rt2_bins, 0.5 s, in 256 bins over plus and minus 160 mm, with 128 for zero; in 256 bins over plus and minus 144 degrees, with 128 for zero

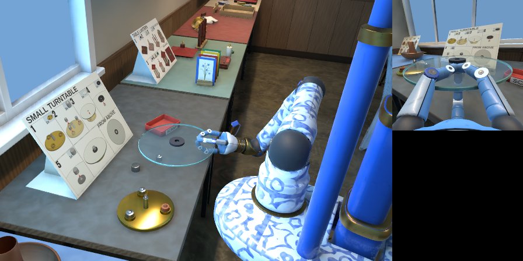R 414 -169 89, 70 67 25, 69 -53 -50, 0, tips 0 -7 146, 5 0 144, -10 7 146. Base. Camera -69 815 770, 39 -77 -51, -87 -48 6

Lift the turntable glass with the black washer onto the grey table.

0 103 56 121 128 128 120 174 128 128 128 129 127 128 127 128 129 128 128 128
